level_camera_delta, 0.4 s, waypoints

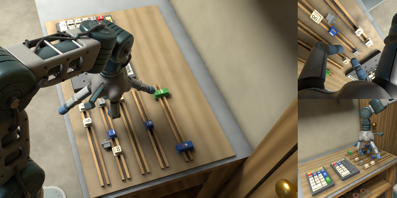R -33 780 528, -3 100 8, -33 -8 94, 34, tips 0 -27 157, 124 0 138, 0 26 157, -124 0 138. Camera 865, 8 82 57, 100 -10 0

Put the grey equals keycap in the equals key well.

R499504408491500497504t500498500i499500500m500502500r500500500
